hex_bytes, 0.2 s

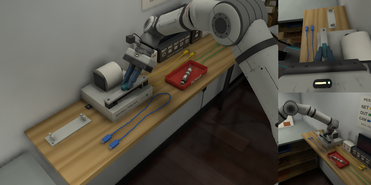R -51 547 713, -46 74 -49, -71 1 70, 15. Camera 1529, -1 64 77, 100 1 0

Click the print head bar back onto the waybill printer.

800800800800800800B49
